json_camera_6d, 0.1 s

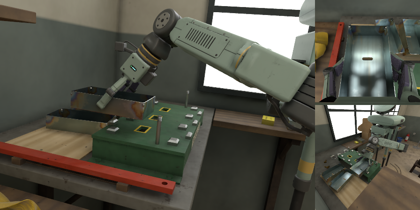R -125 -12 668, -65 69 31, 25 -19 95, 100. Base. Camera 289, 9 -97 -23
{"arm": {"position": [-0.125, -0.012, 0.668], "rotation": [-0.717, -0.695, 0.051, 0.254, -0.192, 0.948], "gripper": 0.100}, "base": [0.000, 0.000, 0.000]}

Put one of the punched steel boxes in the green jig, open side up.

{"arm": {"position": [-0.069, -0.012, 0.666], "rotation": [-0.723, -0.688, 0.055, 0.258, -0.195, 0.946], "gripper": 0.084}, "base": [0.000, 0.000, 0.000]}
